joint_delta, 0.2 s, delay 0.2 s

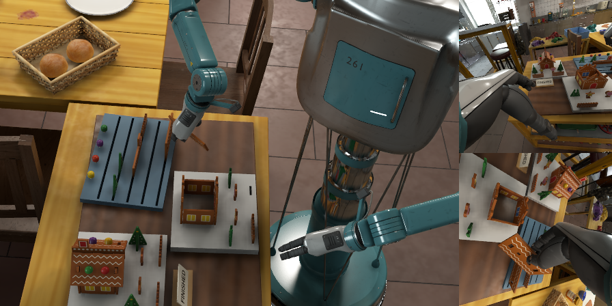R joints 62 70 -88 118 51 -84 56, 320 -383 215, -52 -26 -81, 85 -20 -48, 1, tips 15 39 125, 21 55 126, 4 56 125. L joints 61 31 -77 78 94 -41 3, 499 45 242, -30 -40 -87, -79 61 -1, 96, tips 15 12 123, 21 -106 124, 4 -106 125. Torso joints 442. Base. Camera 1497 279 1624, -61 -28 -74, -49 87 8

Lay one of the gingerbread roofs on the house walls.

R518384493399581492277499t501513496i499492497m500497499 L500500500500501500499500 B500500500
